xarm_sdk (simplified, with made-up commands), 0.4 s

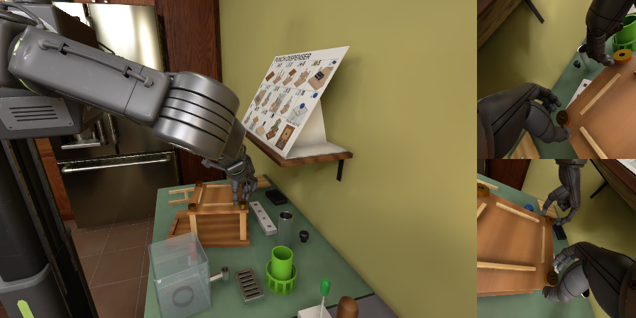R 480 -49 168, -7 -7 -100, 74 67 -10, 38, tips 13 14 104, 20 64 105, 5 65 105, -8 33 52, -18 33 47. L 524 102 170, -10 4 -99, -92 37 10, 38, tips 13 -14 105, 20 -64 105, 5 -64 105, -8 -34 53, -18 -33 47. Base. Camera 297 -662 549, 26 90 -36, 96 -29 -2
right.set_servo_cartesian([479.5, -48.7, 168.4, -174.3, 0.3, 132.1])
right.set_gripper_position(399)
right.move_thumb(12.6, 14.1, 104.3)
right.move_index(19.9, 64.3, 105.4)
right.move_middle(5.3, 64.8, 105.1)
right.move_ring(-8.2, 33.4, 51.8)
right.move_little(-18.4, 33.3, 47.0)
left.set_servo_cartesian([524.3, 101.7, 169.6, 174.2, -0.2, -112.0])
left.set_gripper_position(401)
left.move_thumb(13.0, -13.8, 104.7)
left.move_index(20.2, -64.5, 105.3)
left.move_middle(5.5, -64.4, 105.0)
left.move_ring(-8.4, -33.6, 52.8)
left.move_little(-18.2, -33.2, 46.6)
base.move(0.0, 0.0, 0.0)

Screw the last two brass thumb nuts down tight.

right.set_servo_cartesian([482.5, -49.5, 169.5, -174.6, -0.1, 171.5])
right.set_gripper_position(398)
right.move_thumb(12.8, 13.8, 104.3)
right.move_index(19.8, 64.2, 105.7)
right.move_middle(5.6, 64.6, 105.1)
right.move_ring(-8.2, 33.4, 53.8)
right.move_little(-17.5, 33.2, 48.6)
left.set_servo_cartesian([526.2, 102.4, 170.7, 175.0, 0.0, -64.2])
left.set_gripper_position(402)
left.move_thumb(13.1, -12.9, 104.7)
left.move_index(20.1, -64.6, 105.2)
left.move_middle(5.5, -64.6, 104.9)
left.move_ring(-8.4, -33.6, 54.8)
left.move_little(-17.4, -32.5, 49.2)
base.move(-0.1, 0.1, 0.0)
